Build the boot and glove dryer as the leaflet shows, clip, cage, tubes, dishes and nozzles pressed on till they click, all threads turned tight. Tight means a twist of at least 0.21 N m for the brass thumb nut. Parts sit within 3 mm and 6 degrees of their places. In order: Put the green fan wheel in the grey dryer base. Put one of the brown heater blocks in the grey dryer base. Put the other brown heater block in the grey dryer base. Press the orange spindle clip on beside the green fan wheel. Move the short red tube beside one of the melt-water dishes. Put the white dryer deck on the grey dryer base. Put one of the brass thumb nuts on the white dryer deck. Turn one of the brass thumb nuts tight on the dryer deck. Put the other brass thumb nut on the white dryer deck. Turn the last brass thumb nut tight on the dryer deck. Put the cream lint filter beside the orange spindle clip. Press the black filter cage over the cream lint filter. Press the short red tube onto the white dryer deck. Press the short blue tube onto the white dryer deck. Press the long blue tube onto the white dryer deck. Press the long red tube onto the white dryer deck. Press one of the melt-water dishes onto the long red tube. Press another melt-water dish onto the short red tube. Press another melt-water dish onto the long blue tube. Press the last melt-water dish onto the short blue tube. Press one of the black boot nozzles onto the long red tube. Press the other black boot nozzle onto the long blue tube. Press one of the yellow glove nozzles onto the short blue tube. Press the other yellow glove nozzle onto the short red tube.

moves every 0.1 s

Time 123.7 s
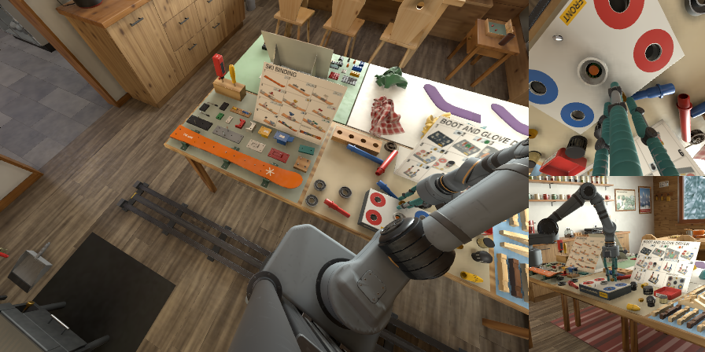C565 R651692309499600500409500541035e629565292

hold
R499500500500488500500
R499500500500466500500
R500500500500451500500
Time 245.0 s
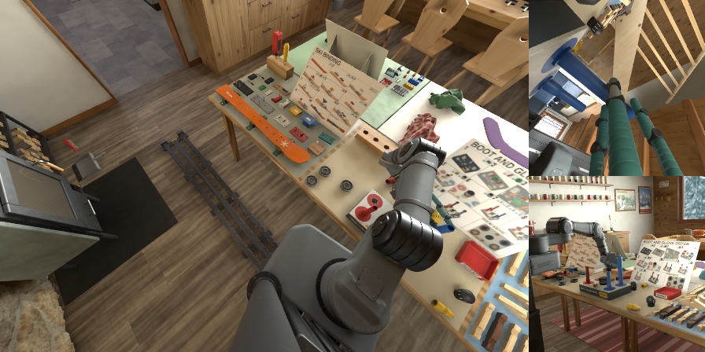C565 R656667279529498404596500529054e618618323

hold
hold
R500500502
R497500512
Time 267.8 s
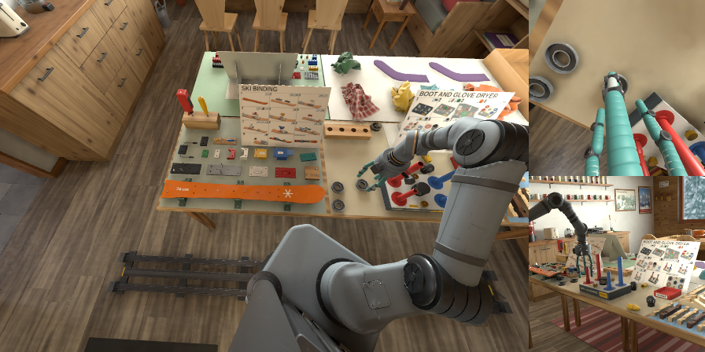C565 R619693336500600501516499599074e609572299

R499522502498500501500
R499524503
R499520501
R500511499
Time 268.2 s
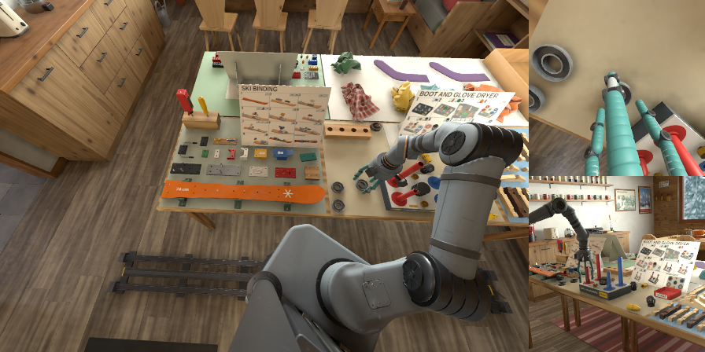C565 R619702336500600499516501599074e610579303

hold
hold
R500500500500500500466
hold
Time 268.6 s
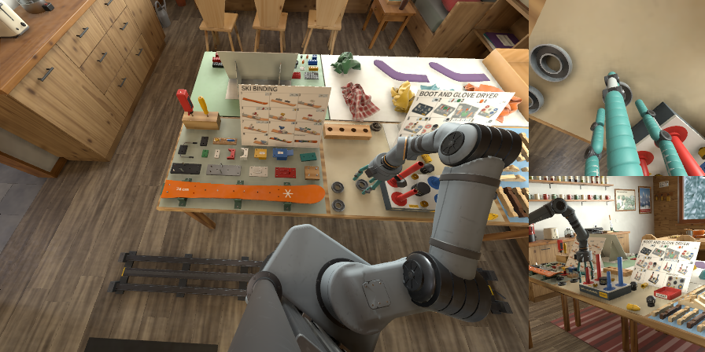C565 R619702336500600499516501599071e610580304

hold
hold
hold
hold
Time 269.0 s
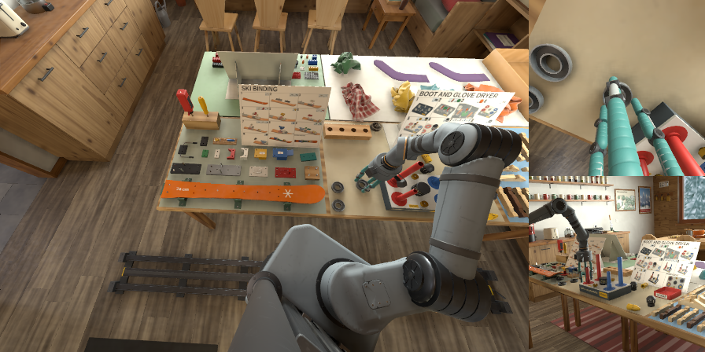C565 R619702336500600499516501599055e610580304

hold
hold
R500498500
R500489500
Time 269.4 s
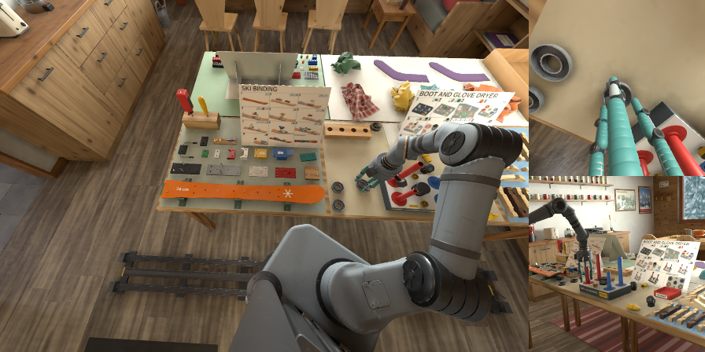C565 R619701336500600499516501599054e610580303

R500478500
R499466500
R499457500
R500452500
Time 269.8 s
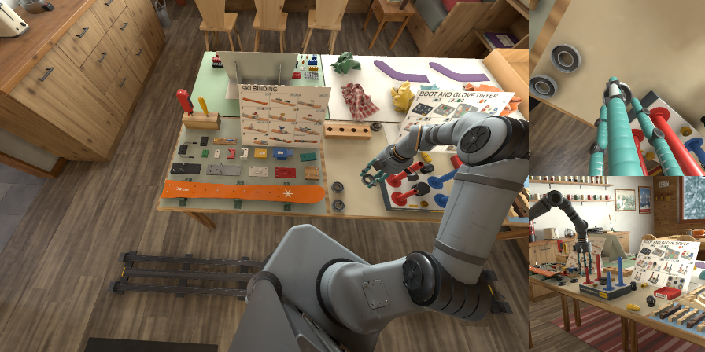C565 R619685336500600500516500599054e608569298

R500452499
R500452499
R502452500
R509454500499502500500
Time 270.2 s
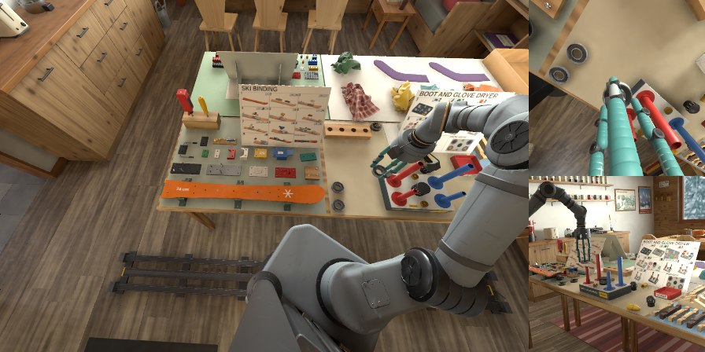C565 R620664336500600500516500599054e606557290

R519458500499505500500
R531465500499507500500
R539472500500509500500
R542476501500510500500
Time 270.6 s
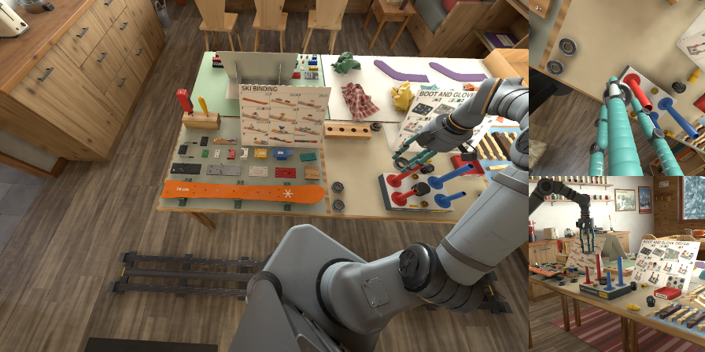C565 R634649336499600500528501596054e610554286

R543478500500510500500
R540484500500510499500
R535492501500508499500
R523504501499505499500
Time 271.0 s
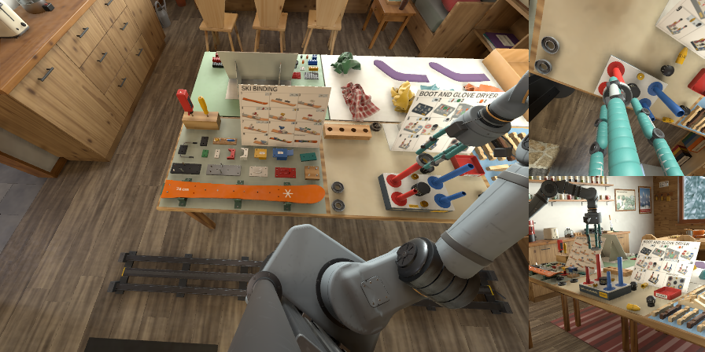C565 R650643337499600499540501592054e618557288

R511513501
R504511501500501499500
hold
hold
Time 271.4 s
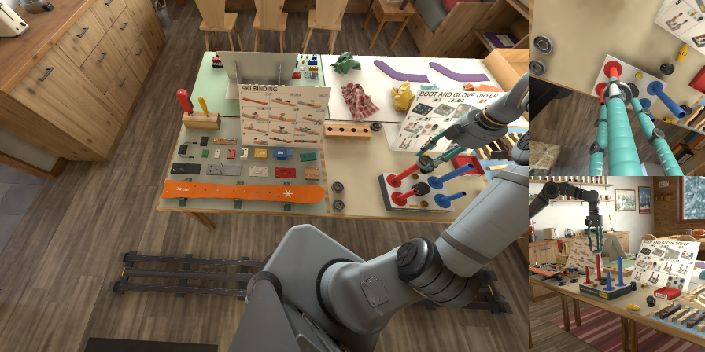C565 R651647337500600499542501591054e620560290

hold
R500503502
R499507503501500501500
R500506502
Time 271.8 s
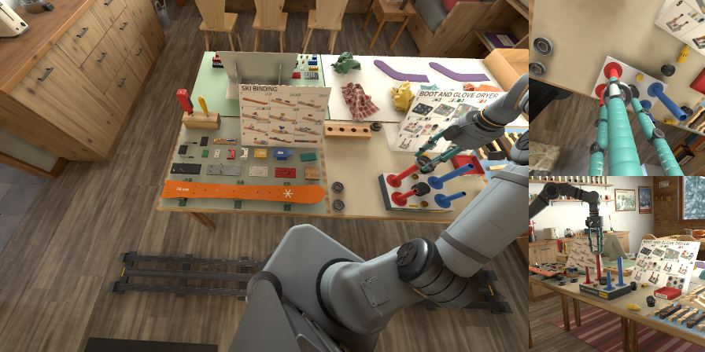C565 R651648338499600500541501591054e620560290

R500503500
R500504500
R500506500e502504499
R500504500e502504499
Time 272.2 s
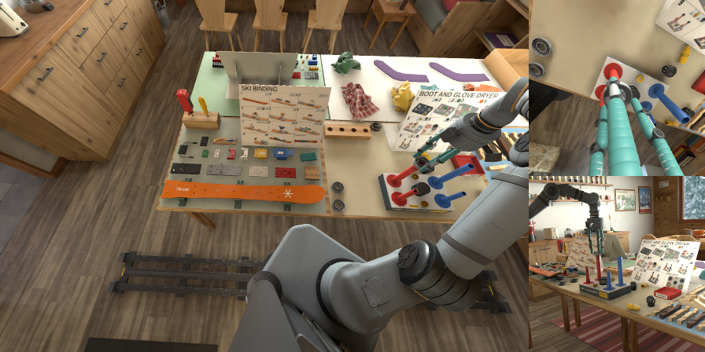C565 R651650338499600499542501591054e621561290

hold
hold
hold
R500512500
